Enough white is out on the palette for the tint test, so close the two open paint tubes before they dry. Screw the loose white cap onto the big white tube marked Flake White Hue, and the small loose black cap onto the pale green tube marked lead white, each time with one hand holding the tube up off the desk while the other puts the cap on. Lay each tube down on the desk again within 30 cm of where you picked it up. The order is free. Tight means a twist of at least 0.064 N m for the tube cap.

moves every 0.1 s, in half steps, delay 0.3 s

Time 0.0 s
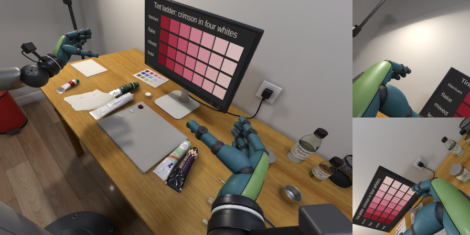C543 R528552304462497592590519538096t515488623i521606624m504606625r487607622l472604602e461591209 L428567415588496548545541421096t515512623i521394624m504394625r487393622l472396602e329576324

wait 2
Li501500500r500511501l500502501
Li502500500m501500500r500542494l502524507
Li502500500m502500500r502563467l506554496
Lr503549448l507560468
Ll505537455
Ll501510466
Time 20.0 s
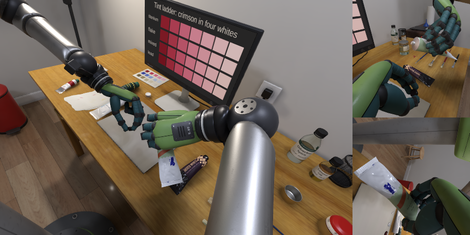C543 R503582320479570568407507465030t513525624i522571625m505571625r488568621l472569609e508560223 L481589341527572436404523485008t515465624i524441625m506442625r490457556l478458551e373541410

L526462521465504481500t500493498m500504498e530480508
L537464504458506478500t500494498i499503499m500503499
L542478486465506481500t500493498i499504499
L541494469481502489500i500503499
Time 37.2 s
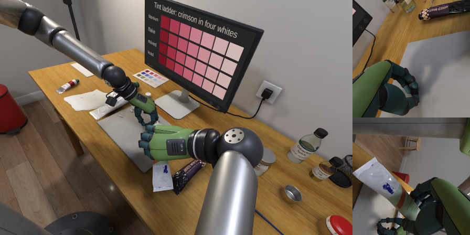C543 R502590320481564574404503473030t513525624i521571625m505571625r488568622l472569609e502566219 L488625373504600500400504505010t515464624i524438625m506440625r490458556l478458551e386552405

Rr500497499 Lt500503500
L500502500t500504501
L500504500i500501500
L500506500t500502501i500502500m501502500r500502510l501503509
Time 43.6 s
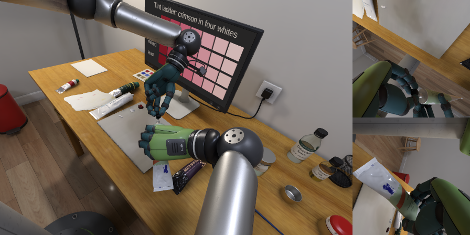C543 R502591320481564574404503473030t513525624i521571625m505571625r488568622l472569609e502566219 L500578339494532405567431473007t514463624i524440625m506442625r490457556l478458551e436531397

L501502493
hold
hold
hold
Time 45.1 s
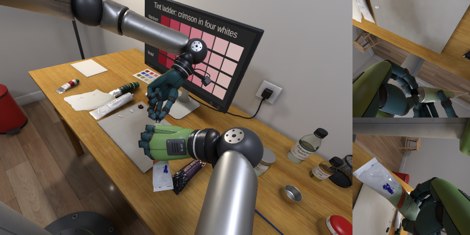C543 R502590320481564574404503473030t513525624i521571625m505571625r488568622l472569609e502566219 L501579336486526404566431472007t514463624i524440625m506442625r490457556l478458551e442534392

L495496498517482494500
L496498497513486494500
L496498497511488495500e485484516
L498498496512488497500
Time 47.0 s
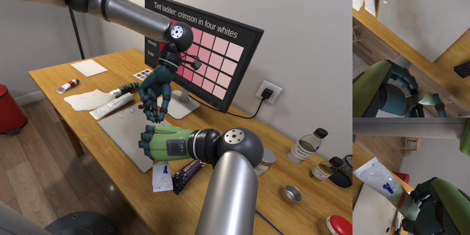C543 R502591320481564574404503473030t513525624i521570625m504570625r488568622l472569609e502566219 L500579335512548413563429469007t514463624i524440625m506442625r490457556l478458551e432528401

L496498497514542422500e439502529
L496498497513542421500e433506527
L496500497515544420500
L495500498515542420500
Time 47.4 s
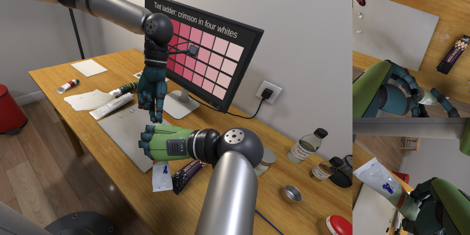C543 R502591320481564574404503473030t514525624i521571625m504570625r488567622l472569609e502566219 L500579335514550415504414450007t514463624i524440625m506442625r490457556l478458551e419527408

L495500498515542420500
L495500498515542420500
L496502497513542421500e449518504
L496504497514542422500e464506504
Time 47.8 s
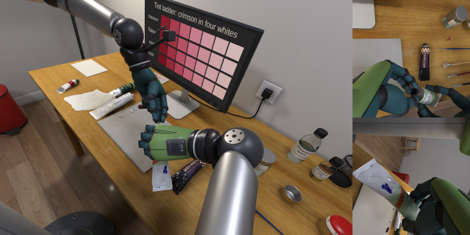C543 R502590320481564574404503473030t513525624i521571625m504570625r488568622l472569609e502566219 L499579335517551416448432448007t514463623i524440625m506442625r490457556l478458551e407530411

L496504497512540423500
L498504501512540423500
L499504503514540422500e545466501
L499506503515542420500
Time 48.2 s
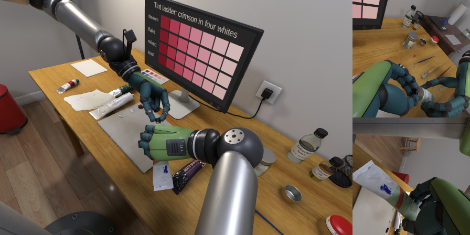C543 R502590320481564574404503472030t513525624i521570625m505570625r488568622l472569609e502566218 L499579335520550416407483467007t514463623i524439625m506442625r490457556l478458551e396533412

L496506500514544422500
L497504499514544422500
L499504498514544422500
Rt503515497r500495499 L500504500513544421500
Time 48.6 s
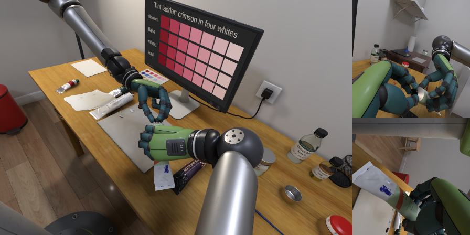C543 R501590320481564574404504472030t512525624i521570625m505571625r488569622l472569609e502566219 L499580335524547415413548502007t514463623i524439625m506441625r490457556l478458551e406529412

L502504499513544421500e568526465
L502502499514544422500e571518464
L504500500514544422500e570514460
Rt505515497i499491498 L504500500514544422500e569510458
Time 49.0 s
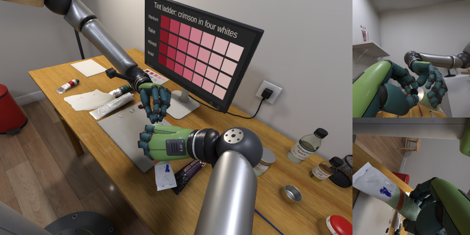C543 R501591320481564574404504472030t511525624i521570625m505571625r488570622l472569609e502566219 L499580335523543413461586532007t514463623i524440625m506441625r490457556l478458551e418536406

L504500500513544421500e566500457
L504498500514544422500
L504498500514544422500t504486495m500507497
L504498500514544422500
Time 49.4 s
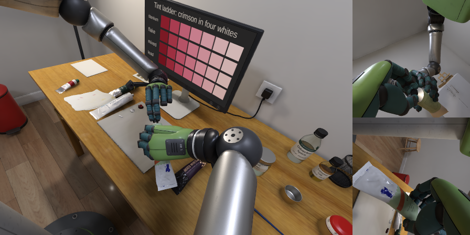C543 R501591320481564574404504472030t511526624i521570625m505571625r488570622l472569609e502566219 L500580335520542411518587545007t514463623i524440625m506441625r490457556l478458551e429538400

L504496500513542421500
L504496498511534435500
L502496499509526454500e514468498
L502496499505516473500
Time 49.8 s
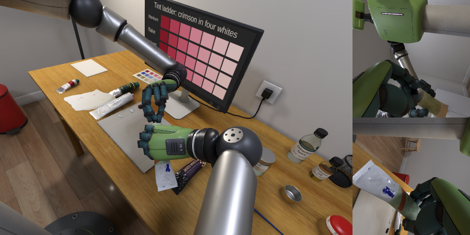C543 R501590321481564574404504472030t512526624i521570625m505571625r487570622l472569609e502566219 L500580335515542410581547536007t515463624i524440625m506442625r490457556l478458551e441533392

hold
Lt501485494m500504497
hold
Lt501488496i499507498m500504498
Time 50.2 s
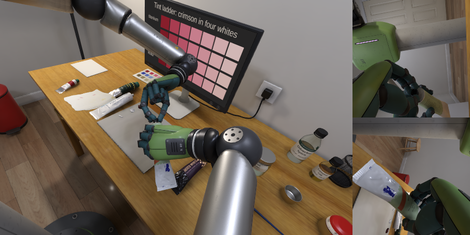C543 R501590321481564574404504472030t512526624i521570625m505571625r487570622l472569609e502566219 L500580335514542410595519523007t516464624i524440625m506443624r490457556l478458551e443529392

Lt501495499i499502499m500502500
Lt501501500i500499500m500500501
Lt501501500m500499500
Lt500501500i500498500m500498500
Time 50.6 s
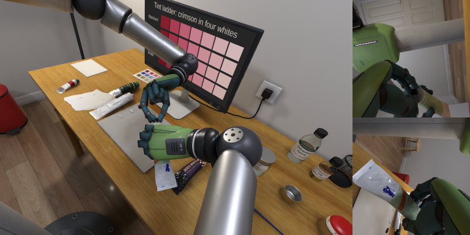C543 R501590321481564574404504472030t512526624i521570625m505571625r487570622l472569609e502566219 L500580335513542410596518523007t515464623i524440625m506442624r490457556l478458551e443529392

Rt503517496i500489497m499492499l500497500 Lt500500499i500497500m500497500
Lt501503500i500494500m500494500r500500501l500500501
Lt501505500m500493500r500500503l500501504
Lt501505500r500501503l500501503
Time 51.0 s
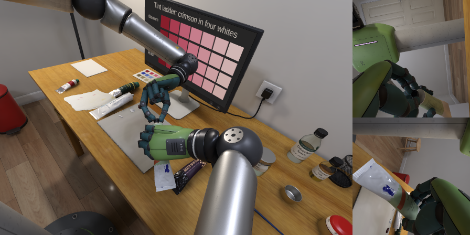C543 R502590321481564574404504472030t514526625i521570625m505571625r487569622l472569609e502566219 L500580335513542410596518523013t515468624i524439625m506441625r490457556l478458551e443529392

Lr500502506l501502505
Rt499518495m501495498 L501500502501498502500l500500503
L501500502498490519500t500499500r500500504l500500503
L499500503492478539500r500500502l500500502
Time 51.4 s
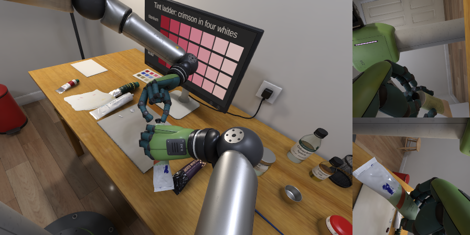C543 R502590321481564574404504472029t515525625i522569625m503569626r488567621l472566609e502566219 L500580335514542410596518523025t515474624i524433625m506434625r490458559l478459554e443529392

L497502499488464563500r500500502
L497502499485452585500
L496502497481448595500r500500501l501500501
Rt498518495 L495500498482446597500e437516539
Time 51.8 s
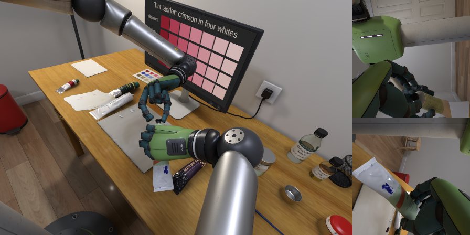C543 R502590320481564574404503473029t515525625i522569625m504569625r488567621l472566609e502566219 L500580335514542410590533530026t515474624i524433625m506433625r490459564l478460558e443531392

L495500498482446597500l500501501e428500548
L496500497481446595500e419492550
L496500497482446597500
L497498499482446597500
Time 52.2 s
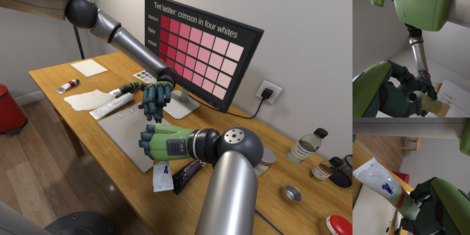C543 R502590320481564574404503473029t515525625i522569625m504569625r488567621l472566609e502566219 L500580335519542411523586545026t515474624i524433625m506433625r490459566l479460559e428537400

L499496498482446597500
Rt497518495 L499494498483446599500
L499494498484446596500e440462527
L502496499484446596500
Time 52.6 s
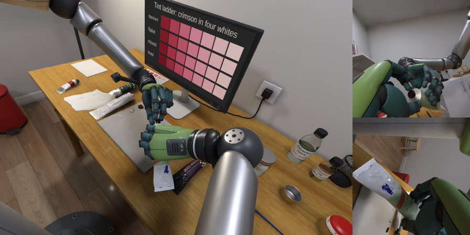C543 R502590320481564574404503473029t515525625i522569625m504569625r487567621l472566609e502566219 L499580335522544413443578525026t515474624i524433625m506433625r490459566l478461560e411533409

L503498496483452590500
L500500496485458580500e454548496
L499500498487458579500e478546491
L503498505487452588500
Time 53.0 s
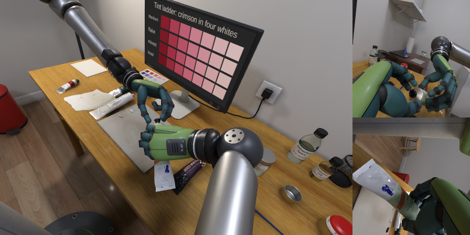C543 R502590320481564574404503473029t513525625i522569625m504570625r487568622l472566609e502566219 L499579335523547415404527490026t515474624i524433625m506433625r490459566l478461560e402528413

L506498504484450596500
L505500502482448597500
L505502502483448599500e590470484
L506502504483448599500e594470479
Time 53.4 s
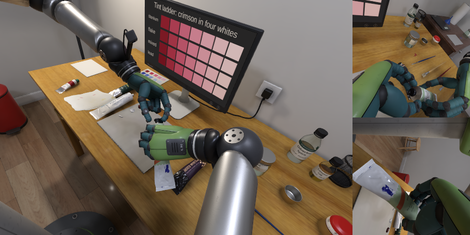C543 R502590320481564574404503473029t513525625i522569625m504570625r487568622l472566609e502566219 L499579335520550416422456456026t515474624i524433625m506433625r490459566l478461560e401534412

L508502503483448599500e593478471
L505502502483450599500e586488466
L505502502484454592500e574494465
L505502502488462572500e557490471
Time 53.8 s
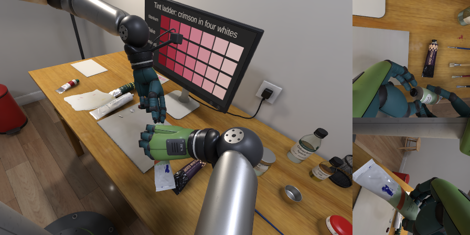C543 R502591320481564574404503473029t513525625i522569625m504570625r487568622l472566609e502566219 L499579335516550415482417448026t515474624i524433625m506433625r490459566l478461560e415530409

L504502503492474548500e537492480
L501502502495488522500e517496490
hold
L500500500500500500500
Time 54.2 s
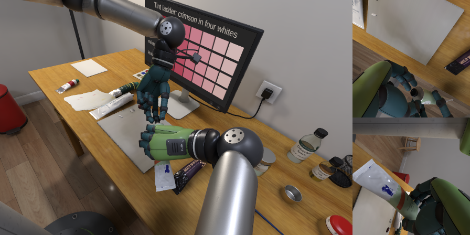C543 R502591320481564574404503473029t513525625i522569625m504570625r487568622l472566609e502566219 L500579334512548413553423465026t515474624i524433625m506433625r490459566l478461560e430528402

hold
L500502500500498500500
L497502499500494496500
L496502500499492494500
hold
